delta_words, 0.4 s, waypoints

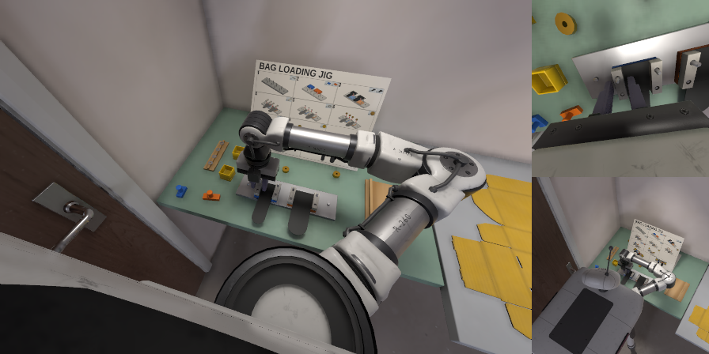R -21 514 346, 0 100 -1, 96 0 -29, 26. Base. Camera 1376, 0 81 59, 100 0 0

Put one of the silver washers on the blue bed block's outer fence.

R left 1 up 8 tipaway 0 open 2 B500500500
